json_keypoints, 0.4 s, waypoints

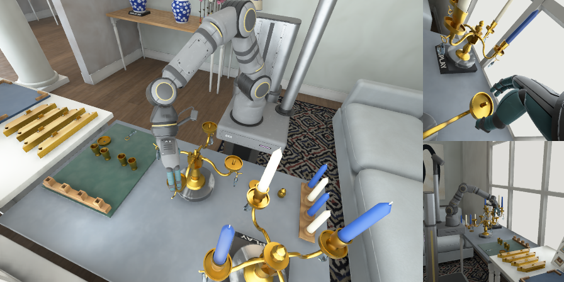R 519 -110 213, -2 2 -100, 88 48 -1, 59, tips 13 3 104, 21 74 106, 6 74 105. Base. Camera 791 60 656, -69 -20 -70, -34 94 7
{"arm": {"points": [521.9, -112.7, 333.1, 485.1, -129.1, 213.5, 553.9, -91.3, 212.9], "thumb": [12.6, 3.2, 104.3], "index": [20.6, 74.3, 105.7], "middle": [5.6, 74.5, 105.5]}, "base": [0.0, 0.0, 0.000]}

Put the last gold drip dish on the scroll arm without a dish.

{"arm": {"points": [468.0, -254.0, 330.6, 424.1, -261.9, 211.1, 508.0, -242.4, 210.1], "thumb": [12.7, -0.3, 104.3], "index": [19.6, 78.1, 105.7], "middle": [5.6, 78.7, 105.4]}, "base": [-0.1, 0.0, 0.000]}
